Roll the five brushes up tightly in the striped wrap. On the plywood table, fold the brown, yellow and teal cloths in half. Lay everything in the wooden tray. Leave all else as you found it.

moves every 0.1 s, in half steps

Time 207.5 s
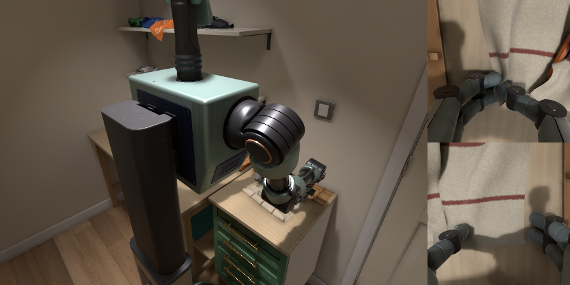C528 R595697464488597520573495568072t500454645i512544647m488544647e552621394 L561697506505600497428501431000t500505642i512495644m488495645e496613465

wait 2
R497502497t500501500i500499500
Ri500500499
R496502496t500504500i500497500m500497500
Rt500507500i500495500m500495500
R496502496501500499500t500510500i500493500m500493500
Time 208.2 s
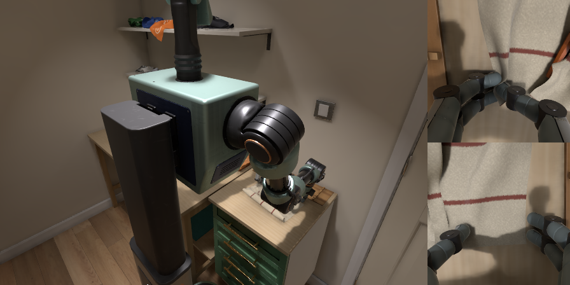C528 R595697464488597519573495568066t500457645i512540647m488541647e551621394 L561697506505600497428501431000t500505642i512495644m488495645e496613465

Rt500507500i500495500
R497502497t500510499i500494499m500493499
R497502497t500501500i500499500m500499500
R496502496i500501500m500501500
R496500496501500499500t500499501i500501501m500501501
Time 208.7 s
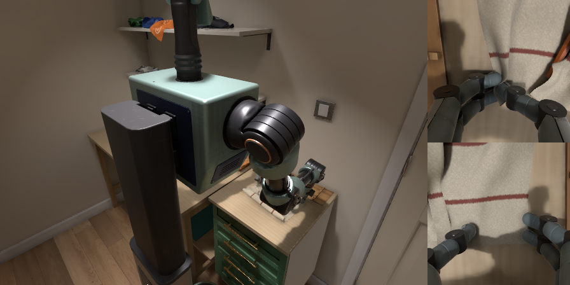C528 R594697463488597520573495568055t500464645i512536646m488536647e550622393 L561697506504600497428501431000t500505642i512495644m488495645e496613465

Rm500501500
R495502497t500500501m500499500
R493502495t500503500i500497500m500497500
R493502495501500499500t500506499i500494499m500494499
Rt500508499i500492499m500492499
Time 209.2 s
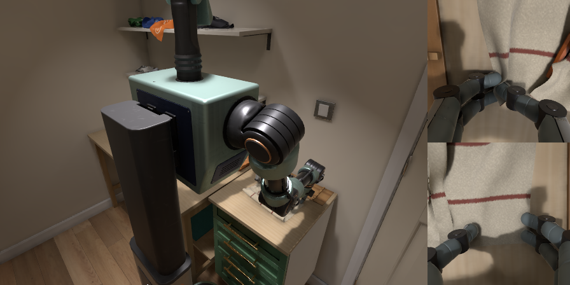C528 R594697463489597520573494568049t500467645i512533646m488533646e549622392 L561697506504600497428501431000t500505642i512495644m488495645e496613465

R495502497t500506499i500495499m500495499
Rt500499501i500500501m500500501
R497500497t500499501i500501501m500501501
R497500497501500499500t500497501
R496502496t500501501i500497500m500497500
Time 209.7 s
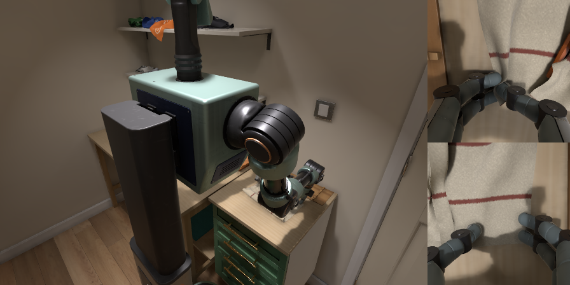C528 R593697463489597521573493568043t500470645i512531647m488531647e549623391 L561697506504600497428501431000t500505642i512495644m488495645e496613465

R496502496501500499500t500502500i500497499m500497499
Rt500506499i500494499m500494499
R497502497501500499500t500508498i500493498m500493498
Rt500505499i500496499m500496499
R499500499503500497500t500506499i500495499m500495499
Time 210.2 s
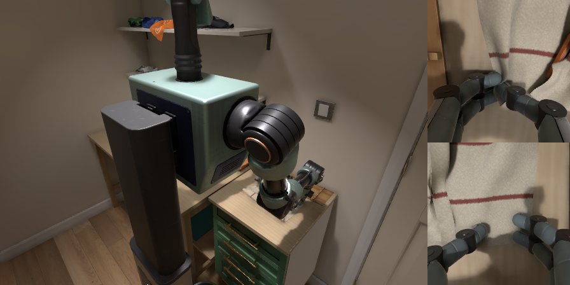C528 R593697462490597522573492568029t500477644i512524645m488524645e548623391 L561697506504600497428501431000t500505642i512495644m488495645e496613465

Rt500502500i500498500m500498500
R497500500503500497500t500504500i500496500m500496500
R497500500t500502500i500498500m500498500
R499500499503500497500t500504500i500497500m500497500
R499500499503500497500t500502500
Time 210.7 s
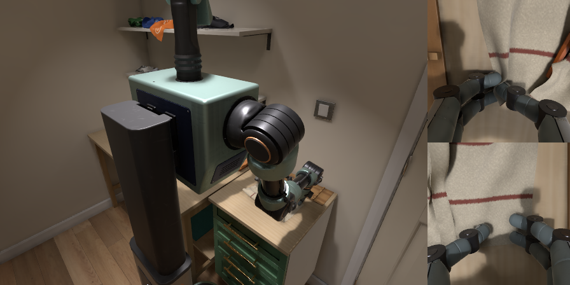C528 R593697462492597524573489568021t500482643i512520645m488520645e546624389 L561697506505600497428501431000t500505642i512495644m488495645e496613465

R499502499503500497500t500504500i500497500m500497500
R499502499503500497500t500504500i500496500m500496500
Lt500482489
Rt500503500i500496500m500496500
R500500500500500497500t500503499i500496499m500496499
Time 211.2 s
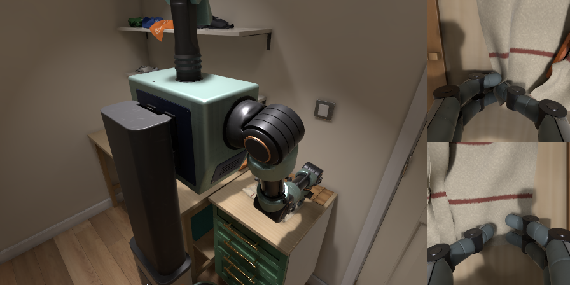C528 R593697462493596526572487568011t500487643i512515645m488515645e545625388 L561697506505600497428501431000t500505642i512495644m488495645e496613465

Rt500503499
R497500500t500503500i500497500m500497500
Ri500498500m500498500
R499496499
R499494499498500504500
R500490500495500507500t500499501i500500501m500500501
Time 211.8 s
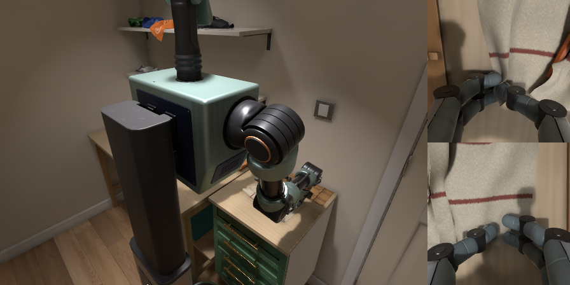C528 R593697462494597525572487568005t500490643i512512645m488512645e545625389 L561697506504600497428501431000t500505642i512495644m488495645e496613465

R503484503493500507500t500496501i500503501m500503501
R501484501491500508500t500489503i500508502m500508502
Rt500488502i500510501m500510501
R499494499497500503500
Rt500493500i500507500m500507500
